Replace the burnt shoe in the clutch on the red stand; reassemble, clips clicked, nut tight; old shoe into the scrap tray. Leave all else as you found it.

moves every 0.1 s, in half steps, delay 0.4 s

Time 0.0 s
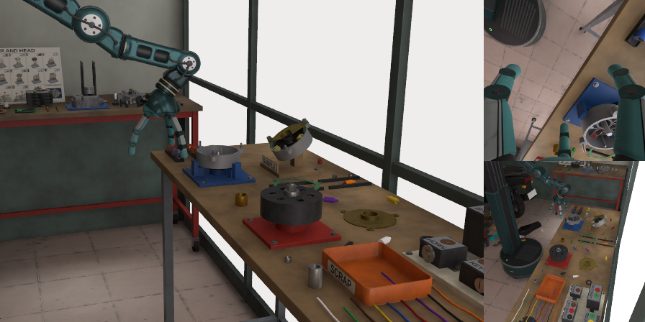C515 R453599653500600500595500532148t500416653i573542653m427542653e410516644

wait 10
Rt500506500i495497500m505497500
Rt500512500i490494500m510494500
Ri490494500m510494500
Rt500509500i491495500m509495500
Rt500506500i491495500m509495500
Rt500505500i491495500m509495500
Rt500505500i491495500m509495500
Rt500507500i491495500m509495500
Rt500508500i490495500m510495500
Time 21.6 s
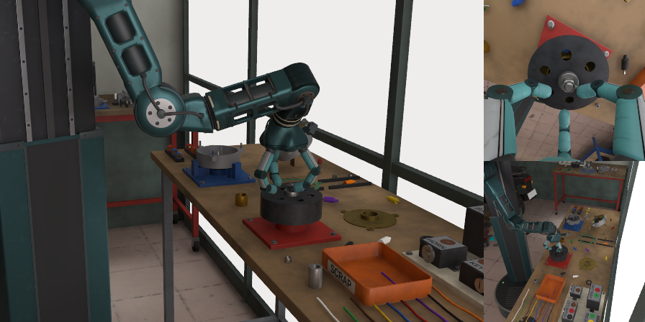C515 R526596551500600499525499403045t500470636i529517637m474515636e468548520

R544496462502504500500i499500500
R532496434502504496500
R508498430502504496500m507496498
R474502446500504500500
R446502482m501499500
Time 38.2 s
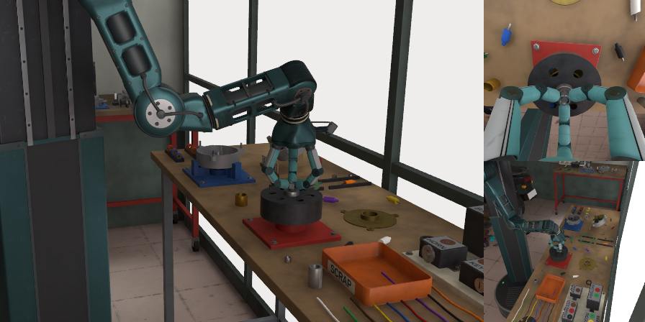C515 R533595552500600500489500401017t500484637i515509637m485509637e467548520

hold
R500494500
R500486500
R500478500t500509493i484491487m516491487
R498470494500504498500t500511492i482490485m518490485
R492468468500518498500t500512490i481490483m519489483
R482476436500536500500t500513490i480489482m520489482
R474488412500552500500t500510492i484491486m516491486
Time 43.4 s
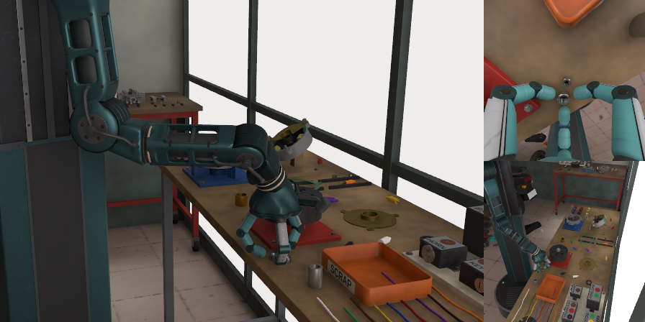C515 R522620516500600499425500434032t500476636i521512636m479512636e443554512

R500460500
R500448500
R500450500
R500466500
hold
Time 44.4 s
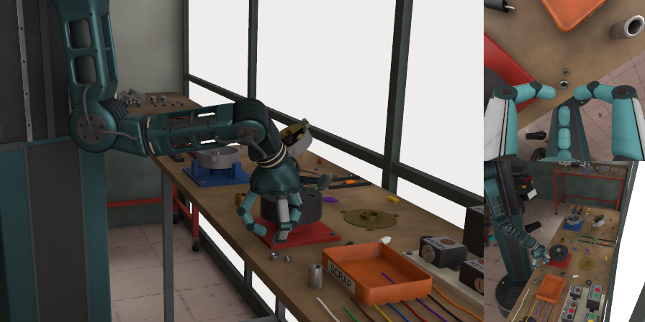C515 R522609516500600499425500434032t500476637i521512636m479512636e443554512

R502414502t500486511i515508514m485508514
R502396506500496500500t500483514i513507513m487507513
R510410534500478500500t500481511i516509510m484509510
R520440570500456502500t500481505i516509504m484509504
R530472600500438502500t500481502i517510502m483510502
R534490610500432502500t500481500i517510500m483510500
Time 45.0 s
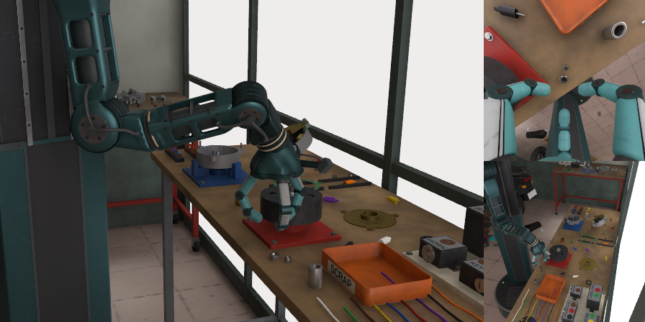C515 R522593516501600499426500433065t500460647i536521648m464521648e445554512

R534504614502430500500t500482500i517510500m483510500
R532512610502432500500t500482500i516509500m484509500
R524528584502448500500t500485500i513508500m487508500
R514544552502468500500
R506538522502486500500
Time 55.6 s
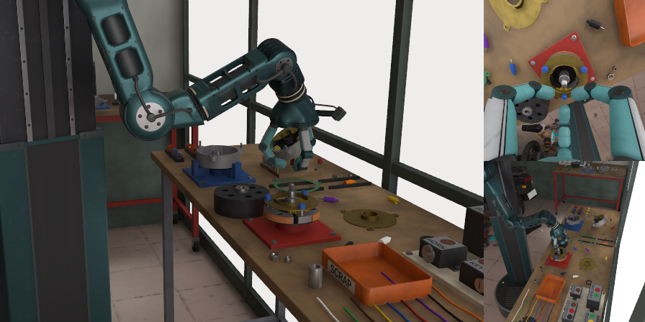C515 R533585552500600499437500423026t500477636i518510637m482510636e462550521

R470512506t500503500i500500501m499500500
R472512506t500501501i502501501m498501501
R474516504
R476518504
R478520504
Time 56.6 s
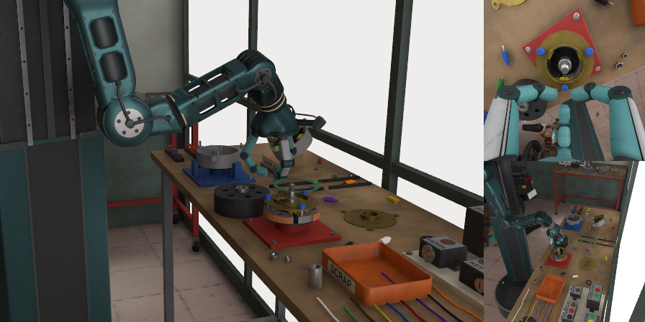C515 R522592554500600500436501423024t500480636i518510636m483510636e451553518

R498530500
R498530500
R498530500
R500522498
hold
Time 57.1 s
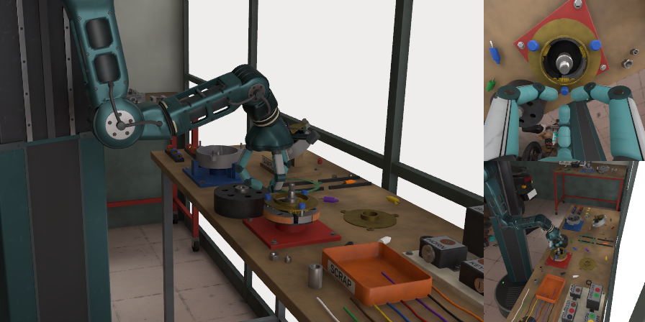C515 R520599555500600500435500424024t500480636i518510636m483510636e448553517

hold
R500500500t500501500m501500500
Rt500505500i496498500m504498500
hold
Rm504498500
Rt500504500i496498500m504498500
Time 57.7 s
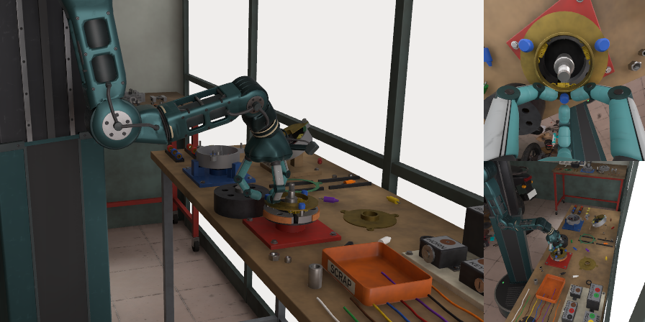C515 R520603554501600500435501424024t500480636i517510636m483510636e447554517

Ri496498500m504498500
Rt500504500m504498500
Rt500498500i501500500m504498500
R500502500t500501498i498499498m502499498
Rt500510492i486492488m514492488
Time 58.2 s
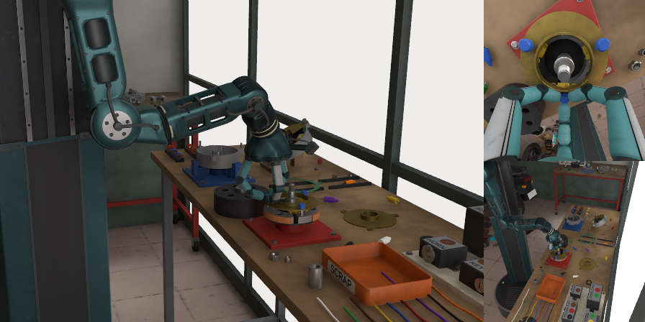C515 R520603554501600500435501424012t500486636i513507636m488507636e447554517

Rt500518487i478487480m520488479
Rm519489481
Rt500516489
Rt500516488m520488481
Ri478487480m520488480
Rt500517487i478487479m521488479
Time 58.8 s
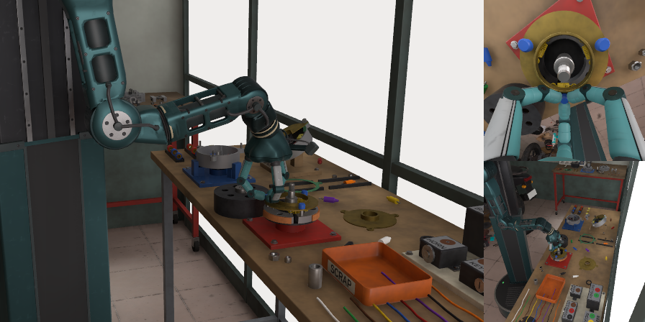C515 R520603554500600500435500424009t500487635i512507635m490506635e447554517

Ri477486478m521488478
Rt500518486m522487477
Ri476486477
Rt500518485i476486476m523487476
Rt500519485i475485475m523487475
R502500500m524486474
Rt500520484i475485474
R504500500t500520483i474484472m525486472
Rt500521482i473484470m526485470
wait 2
R504496500i473484470
R504492500
R504486500
R504482500
R504478500
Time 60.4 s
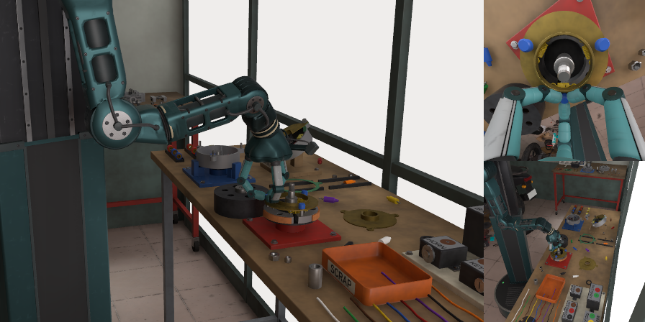C515 R520603554500600500435500424009t500487636i512507636m490506636e447553517

R502484500
R500490500
R500488500
R500478500
R496466504500496500500
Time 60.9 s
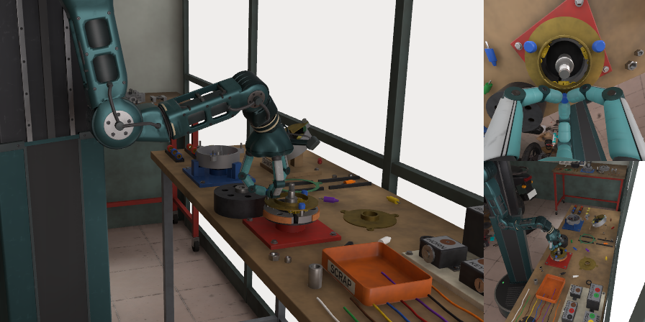C515 R520600554501600500435501424008t500487636i512507636m490506636e448553517

R486454520500478500500
R474452540500458500500
R464468558500442500500
R458488568500432502500
R456498572500428502500
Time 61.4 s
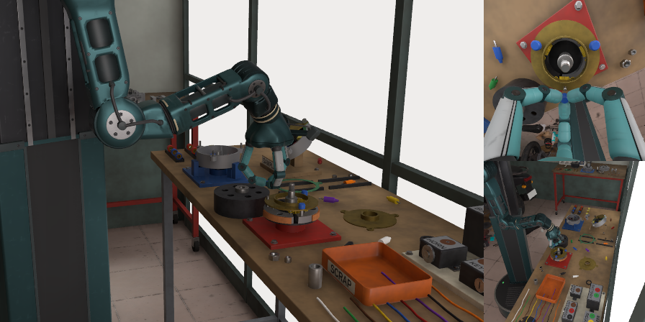C515 R519593556501600500440501420008t500487636i512507636m490505636e449553518

R456500572500428502500
R454500570500428500500
R454500570500428500500
R454502570500428502500
R456510570500430502500i473483469
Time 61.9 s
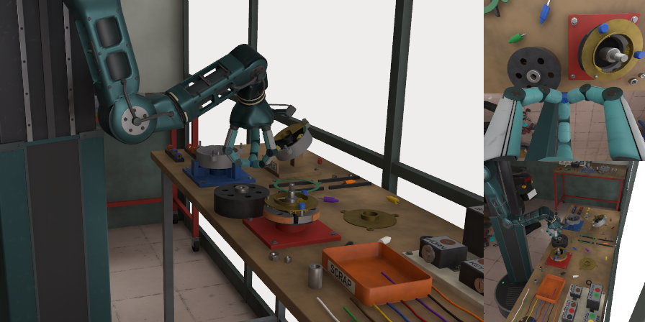C515 R509589573500600500493500400008t500487636i512507636m491505636e454552523

R462540562502438502500
R470568548502452502500
R482580526502472502500
R494572508
R500554500
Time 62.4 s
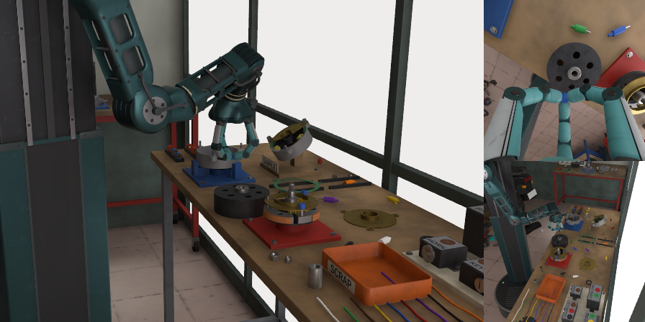C515 R498592590500600500553499415008t500487636i512507636m491505636e459549533

R500536498i473483469
R500518498500500498500i473483469
Ri473483469
R500500500i473483469
Ri473483469
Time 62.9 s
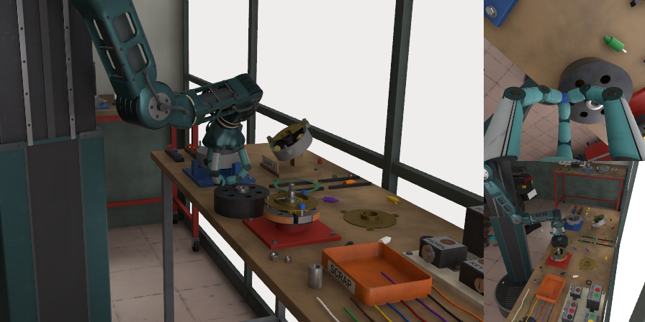C515 R496608594499600500563501422008t500487636i512507636m491505636e460548534

Rt500517486i478486478m521488479
Rt500506496i491494494m508495494
Rt500499500i500500501m500500501
Rt500498500i501501500m499501500
Rt500498500i502501500m498501500
R500500500t500498499i502501499m498501499
Rt500495499i505503499m494504499
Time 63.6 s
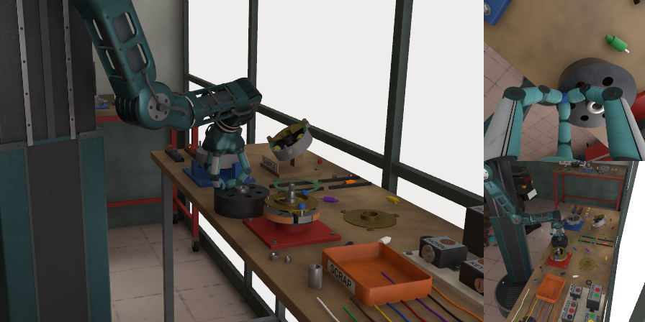C515 R496609594500600500563500422008t500487636i512507636m491505636e459549534

Rt500494500i505503500m493504500
Rt500496500i503502500
hold
hold
hold
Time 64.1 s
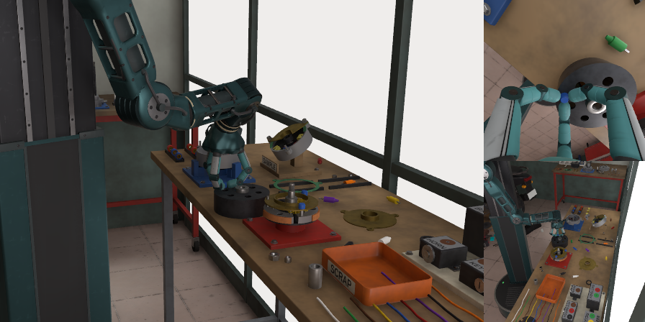C515 R496609594500600500563500422018t500482636i516509636m487508636e459549534

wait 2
R500494500
R500470500
R500442500
R508414496500506500500
R518406488500516500500
R542430470500538500500
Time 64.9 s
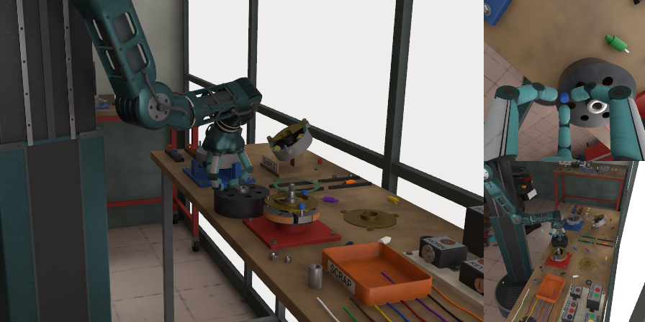C515 R496608594500600500563500422025t500479636i518510636m482510636e459549534

R566466454500558502500
R580490444500568502500
R582498444500570500500
R580500444498570500500
R578502444498570500500
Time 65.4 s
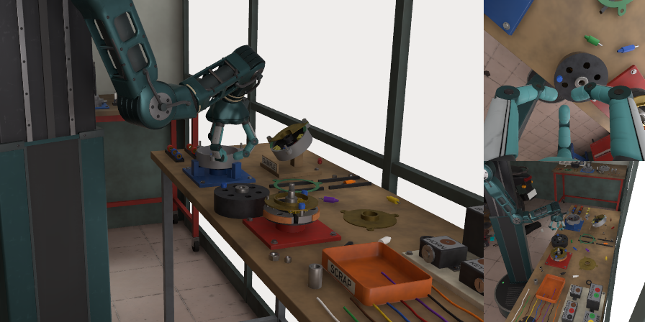C515 R504589588500600501543500410025t500479636i518510636m482510636e461548532

R580500446498570498500
R580502446500570498500
R580508446500570498500
R576520446500566498500
R556544460498550498500
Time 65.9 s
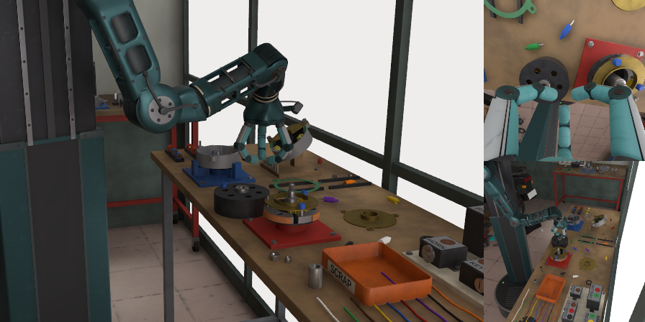C515 R522589575499600500488500401025t500479636i518510636m482510636e465548527

R534564476498532498500
R514564490498514498500
R504546496500504498500
R500524500
hold
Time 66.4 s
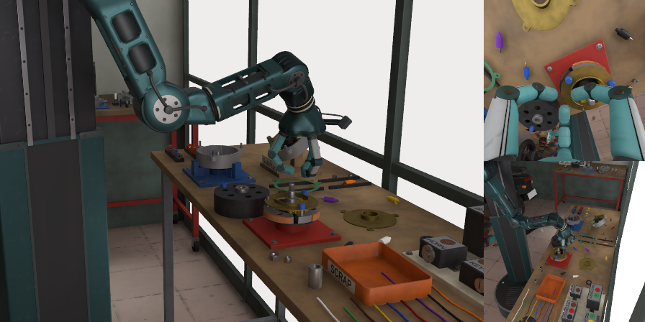C515 R540595563499600500439500421025t500479636i518510636m482510636e468548525

hold
Rt500503500i498499500m502499500
Rt500505500i496498500m504498500
hold
Rt500504500i496498500m504498500
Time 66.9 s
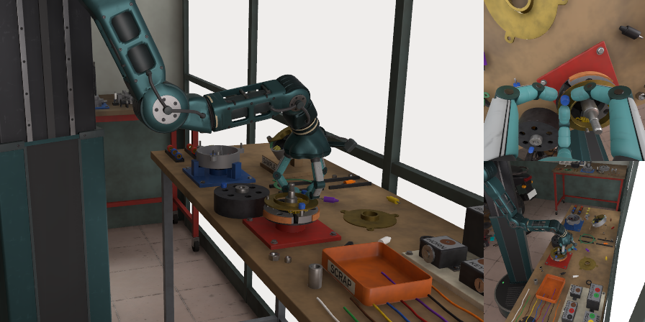C515 R541603562500600500436500424024t500479636i518510636m482510636e468548525

Rt500504501i496498501m504498501
Ri496498501m504498501
Rt500504500i496498500m501499500
Rt500505500i501500500m499500500
Rt500504497i494497496m506497496
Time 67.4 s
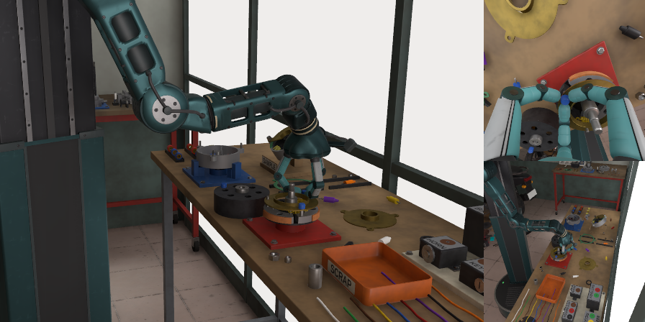C515 R541603562500600500436500423014t500485636i513508636m486508636e468548525

Rt500512490i483490485m518490485
Rt500518482i474485473m527485473
Rt500520481i472484469m528484469
Rm528484470
hold
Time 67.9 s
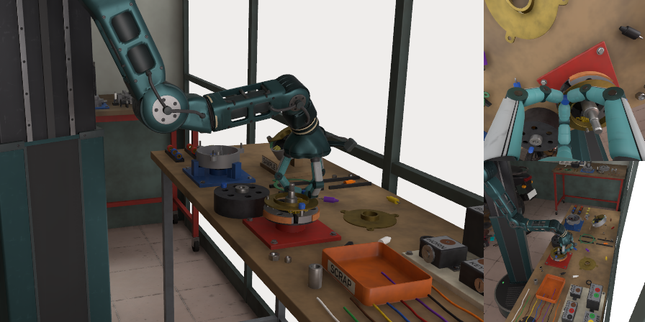C515 R541603562500600500436500423009t500489636i512507636m488507636e468548525

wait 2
R498496500
R498492500
R498488500
R498482500
R498478500
R498482498
R500488500
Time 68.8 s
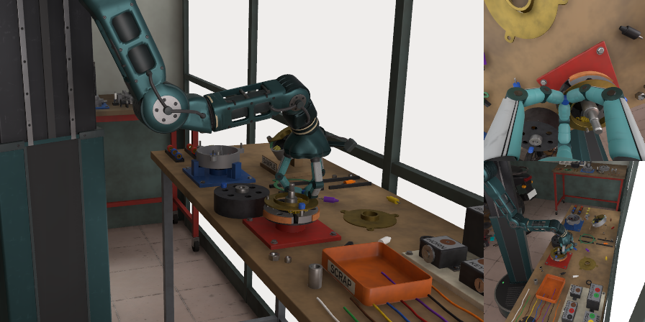C515 R541603562500600500436500423008t500490636i512507636m488507636e468548525

R504488500i471485468m529484468
R504476502
R498464502500496500500
R486454518500478500500
R474454534500456500500
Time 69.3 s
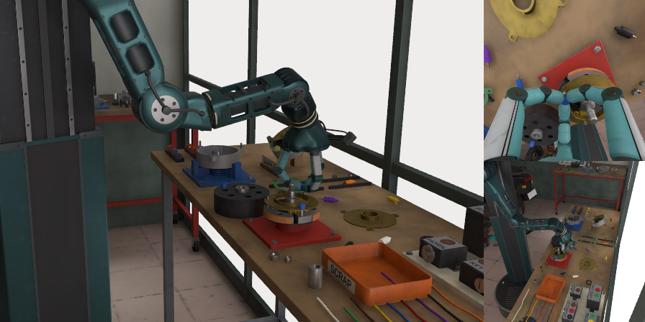C515 R541599562501600500436500423008t500490636i512507637m488507636e468548525

R466468548500438500500
R462488554500430502500
R460500558500428502500t500519482i471485468m529485468
R462500556500428500500i471485468m529485468
R460500554500426500500i471485468m529485468
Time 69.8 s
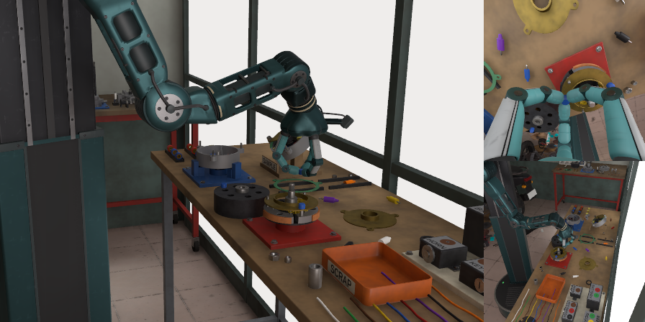C515 R538589567501600500453501412008t500490636i512507637m488507636e470547527

R460500556500426502500i471485468m529485468
R460504556500428502500i471485468m529485468
R462512554500430502500i471485468m529485468
R466538550502436500500i471485468m529485468
R470564542502446500500i471485468m529485468
